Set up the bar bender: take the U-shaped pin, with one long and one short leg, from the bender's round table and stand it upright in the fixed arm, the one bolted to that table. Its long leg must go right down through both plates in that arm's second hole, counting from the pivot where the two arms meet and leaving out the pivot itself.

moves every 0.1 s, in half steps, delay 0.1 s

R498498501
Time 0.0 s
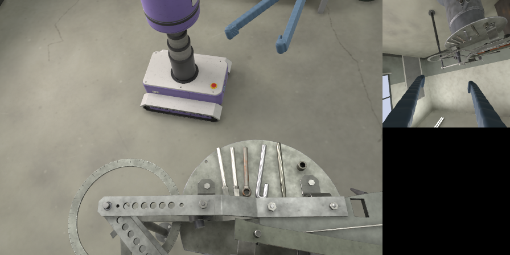C565 R533696415436507424571467437190e575583504

R499500496499504496500
R499504488497508490495
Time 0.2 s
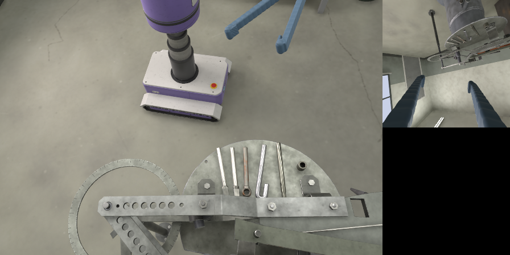C565 R533696415436508424570467437190e575583504

R499508475497514482500
R499514467497520474488
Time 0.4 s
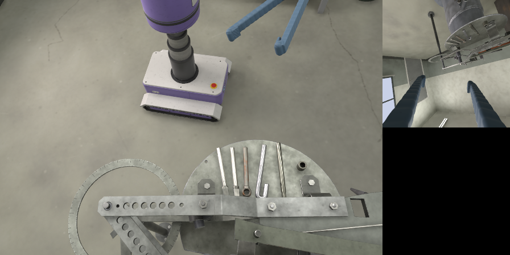C565 R533697413433510427566463435185e575583502

R500520456494526466500
R501524446490530459479
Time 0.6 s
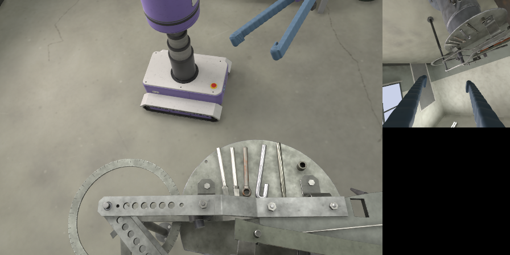C565 R534699409428516433555455430173e572582497

R502528437489532455500
R503532430489534455469
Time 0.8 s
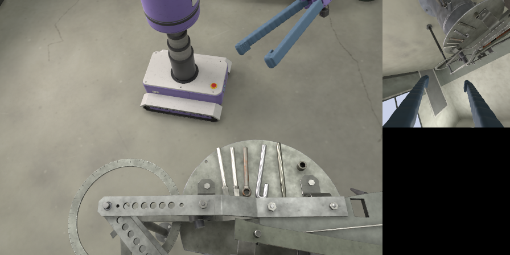C565 R534702402423526442537445425153e569581490

R503536426488536453500
R507540423488536453461
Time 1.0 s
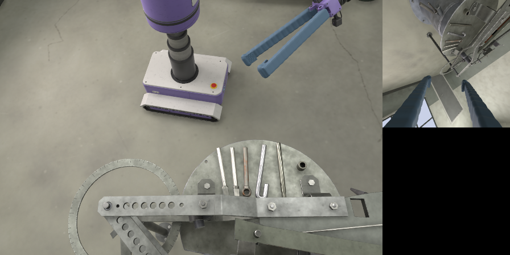C565 R535706394420537453516437424127e564581481

R506542419487536454500
R504546415487536454465
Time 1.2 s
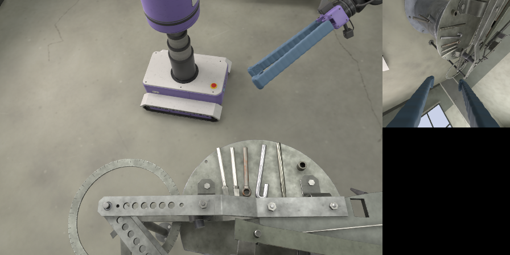C565 R536711386421549464492433426100e559582472

R508550412487536454500
R508550412485538454488
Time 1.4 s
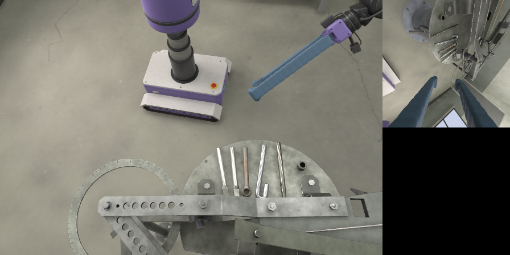C565 R537717376425561473470433432076e553584463

R507554408485536454500
R508560406487538454500
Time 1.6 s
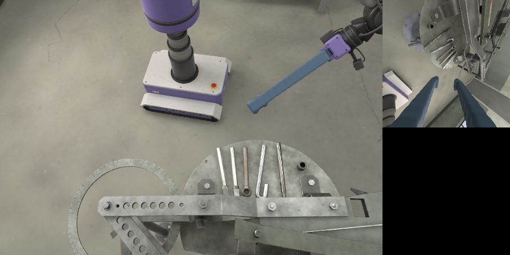C565 R538722366432571481449436443070e547588454

R509564408487538454500
R510570407487540454500
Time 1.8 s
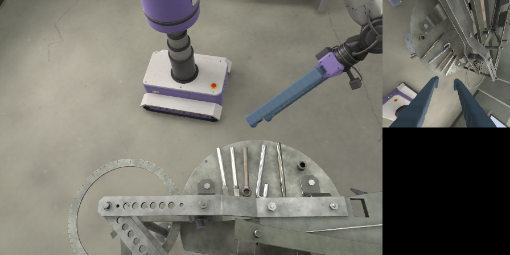C565 R539729355443581488430444455070e540592445

R509572410487540456500
R507576410490542457500
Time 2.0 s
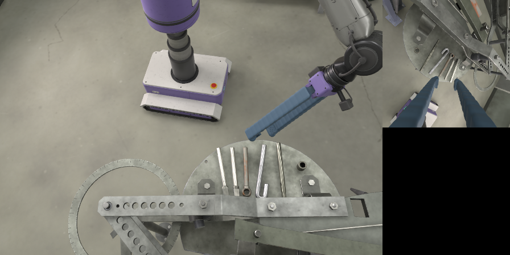C565 R540737345455589493416455470070e533598436

R510578420491542457500
R509576431493538460500
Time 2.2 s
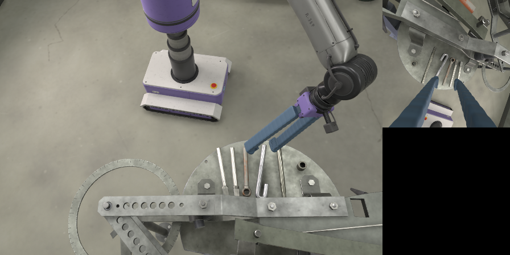C565 R541745335468595497406468486070e526605428

R507568444492536465500
R506564457495532470500
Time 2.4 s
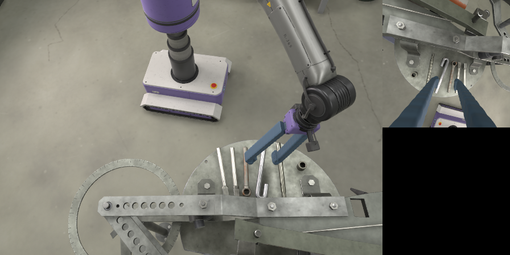C565 R542753328481598499402481501070e518612422

R504552472497524476500
R503542482499518482500
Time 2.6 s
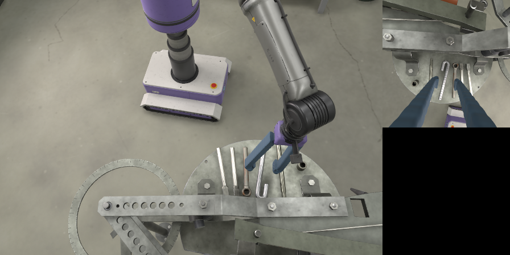C565 R543760323491600500401491513070e513617418

R502526491498514486500
R502520493499510490500
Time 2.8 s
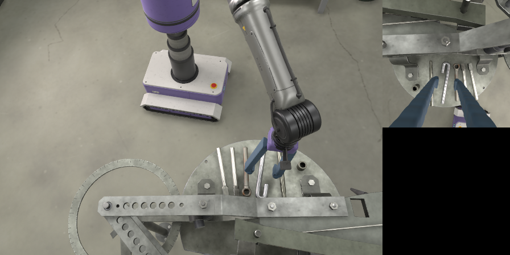C565 R543764322497600500402497519070e509620415

R501510498500506494500
R499504498499502498500
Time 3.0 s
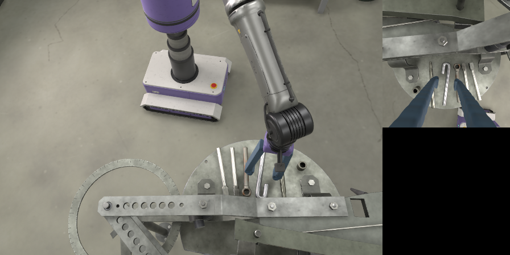C565 R543766321500600500403499523070e507620415

hold
hold
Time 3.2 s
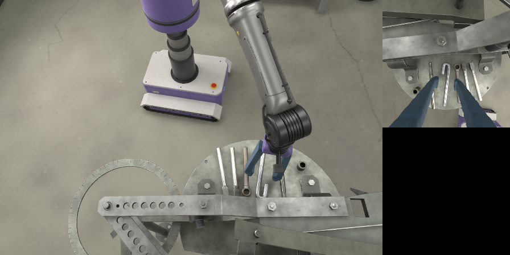C565 R543767321500600500403500523070e507621414

hold
hold
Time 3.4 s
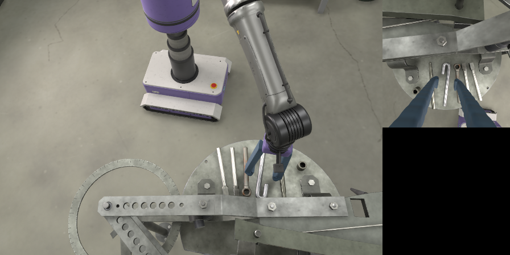C565 R543767321500600500403500523070e507620414

hold
hold
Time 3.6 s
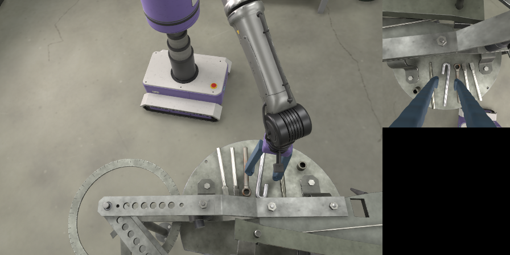C565 R543767321500600500403500523070e507620414

R499496502
hold
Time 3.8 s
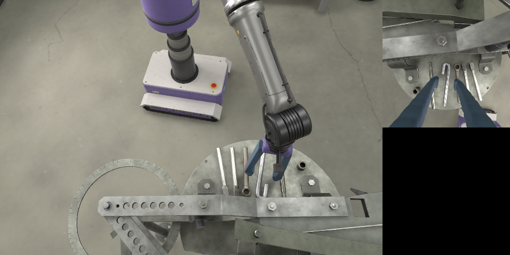C565 R543767321500600500403500523070e507620414

hold
R498496501
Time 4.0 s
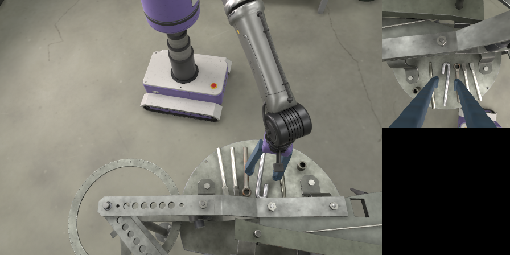C565 R543766321500600500403500523070e507620414

hold
hold
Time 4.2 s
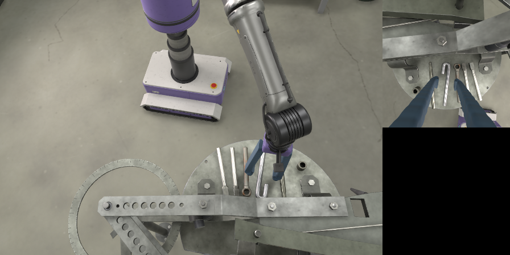C565 R543766321500600500403500523070e507620414

R499504517500500500460
R498512528500500500460
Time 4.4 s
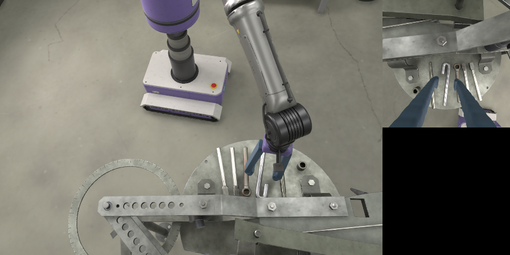C565 R543766321500600500403500523070e507620414

R500514521499500498460
R500518506500500500471
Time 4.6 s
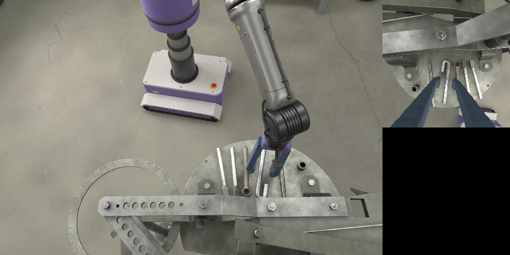C565 R543768325500600500403500523041e507617415

R498522501
R500522500
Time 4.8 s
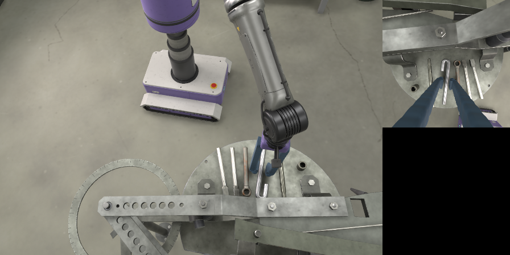C565 R543771325500600500403500523025e507617415

R498516499
R497514497
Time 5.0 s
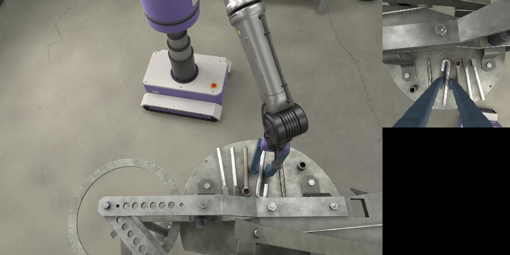C565 R543773325500600500403500523025e507619415

R498510492
R497504488
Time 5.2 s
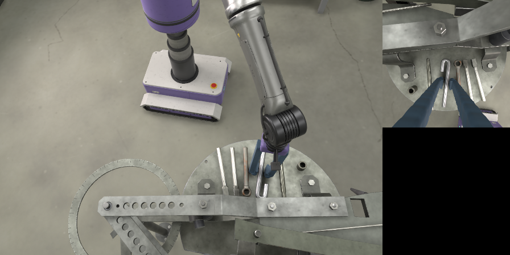C565 R543775324500600500403500523025e507621415

R497500482
R496500480
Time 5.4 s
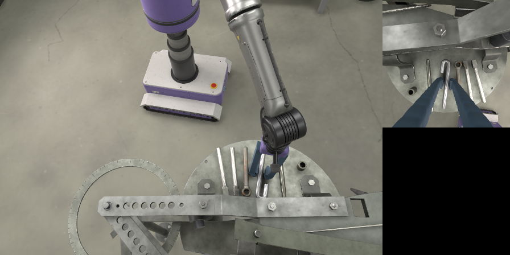C565 R543775323500600500403500523025e507623414

R497502484
R496504487
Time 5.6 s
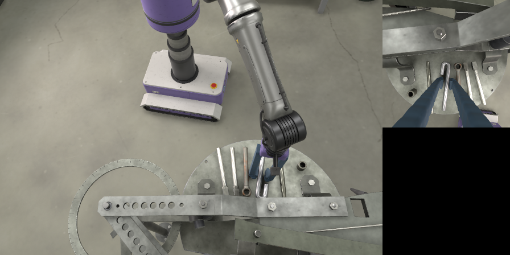C565 R543776321500600500403500523025e507626413

R497506490
R498508494
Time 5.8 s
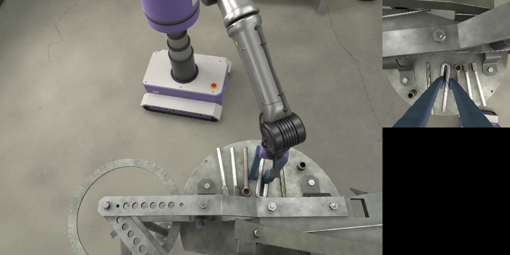C565 R542776320500600500403500523025e506628413

R499508496500500500475
hold
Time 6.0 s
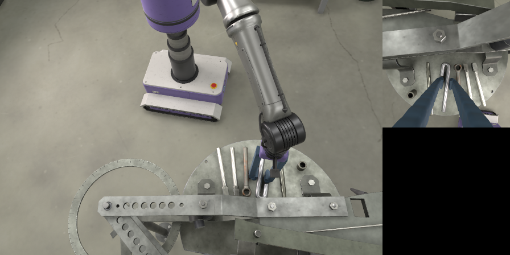C565 R542776320500600500403500523025e506628413

hold
hold
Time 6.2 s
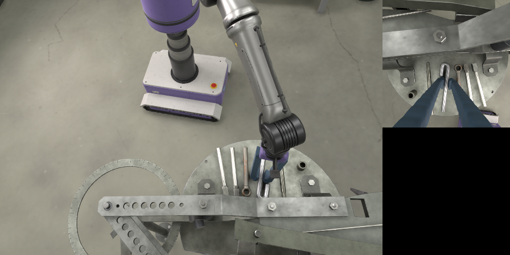C565 R543776320500600501403500523017e506629412

hold
hold
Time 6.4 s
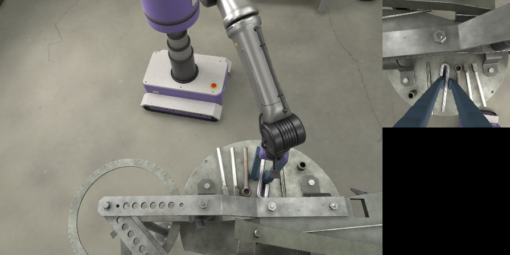C565 R543776320500600501403500523017e506629412

R496498499
R496484499
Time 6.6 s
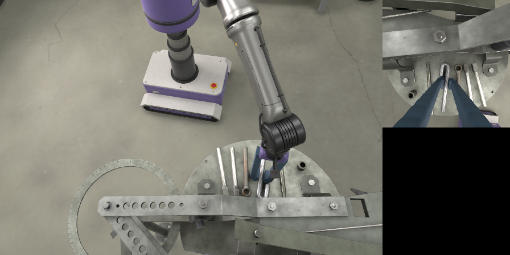C565 R543776320500600500403500523017e506629412

R496462501498496501500
R501444504498486501500
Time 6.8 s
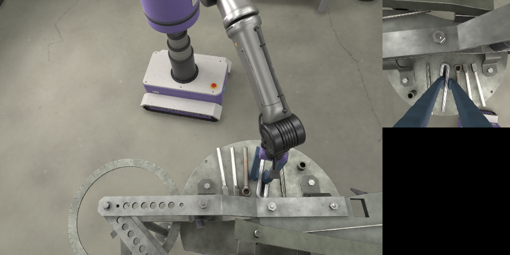C565 R542775319500600501403500522017e506628413

R502442514500460500500
R502460522502432499500
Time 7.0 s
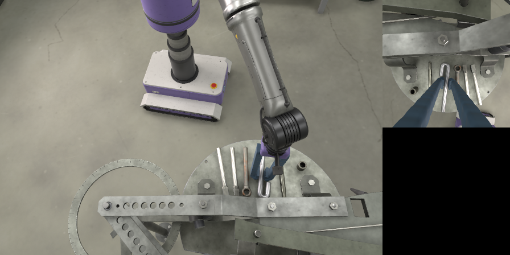C565 R542769320500600500401500513017e506623414

R503474526500422500500
R502484527500422500500
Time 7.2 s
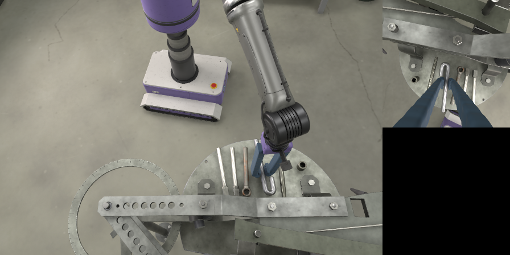C565 R543766323500600500401500484017e506618415

R502488527500422500500
R502490527502422499500
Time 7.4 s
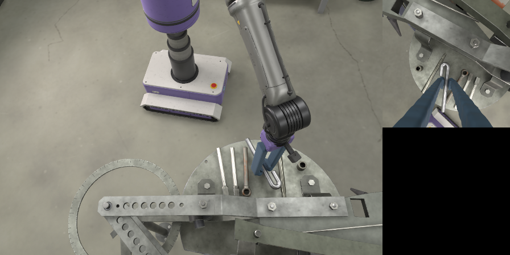C565 R543765326500600500410500455017e507613416

R502490527502420499500
R502492527501418502500
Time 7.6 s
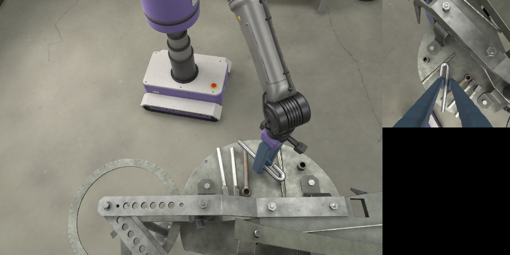C565 R544765329500600500428500430017e507610418

R502492527500418500500
R502490529502418499500
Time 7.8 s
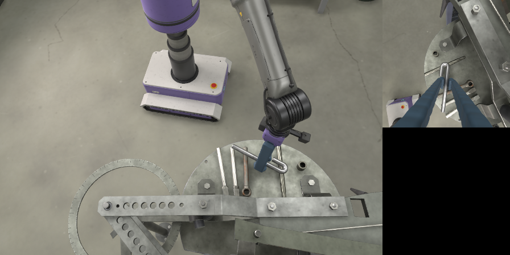C565 R544765331499600500454499411017e508607419

R502492527502418499500
R502490527502418499500
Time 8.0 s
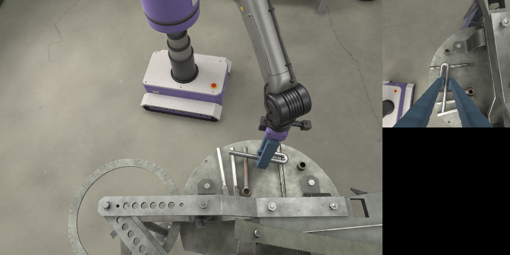C565 R544765334499600500484500401017e508604420

R502492529500418500500
R500492527500418500500
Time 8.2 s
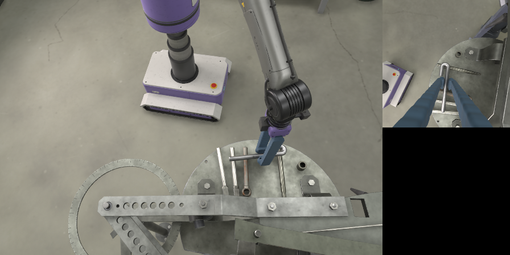C565 R545765337499600500516500401017e509601421

R500492527502418499500
R502494527504420499500
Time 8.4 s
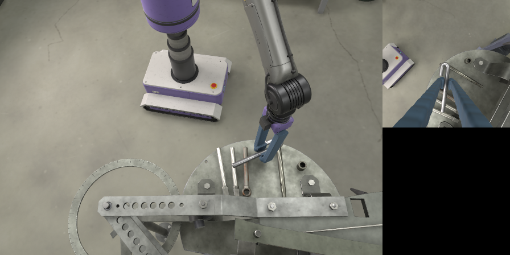C565 R545764340499600499547499411017e509598423

R503496524502422499500
R503496526502422499500
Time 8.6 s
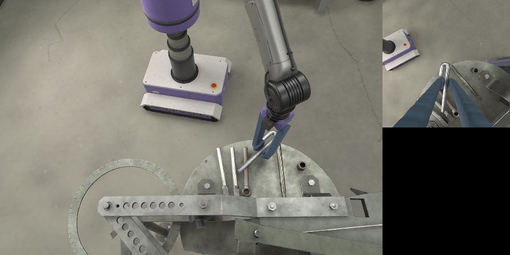C565 R545765343499600499571500430017e510596424

R502500529502420499500
R502510527502422499500
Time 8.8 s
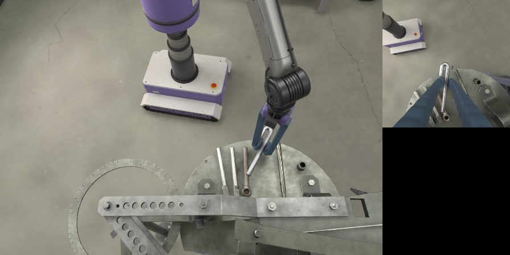C565 R546765346499600499589500455017e510594425

R500520521502438499500
R500530513502464499500
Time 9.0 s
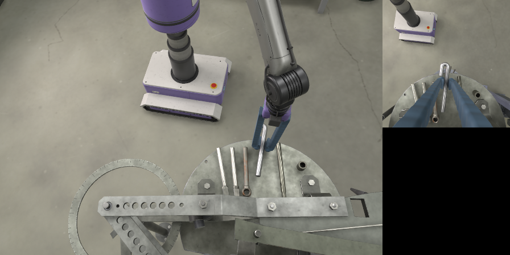C565 R546768349499600499598500482017e511593426

R498532507502484499500
R499526502502494499500
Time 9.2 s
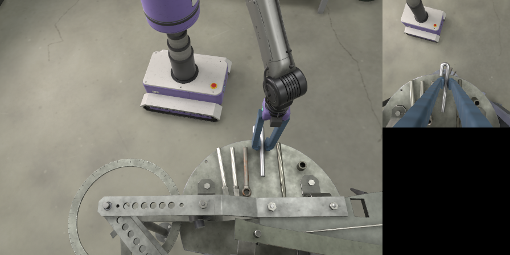C565 R546772350499600500600501492017e511595425

R498512501
R498502501
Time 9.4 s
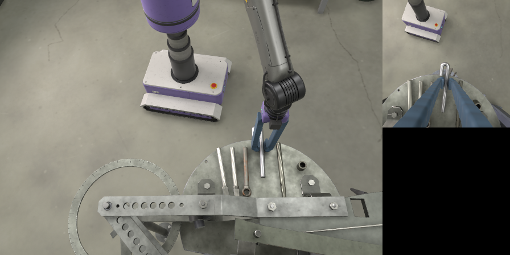C565 R546775350500600500600500494017e512598424

R500498500
hold
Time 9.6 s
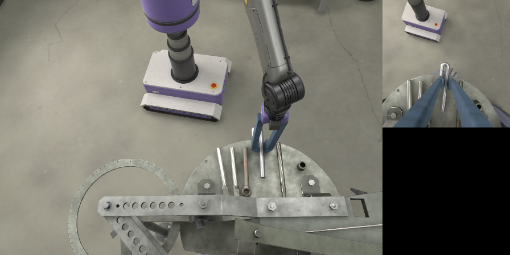C565 R546775350500600500600500494017e512598424

hold
R498494501
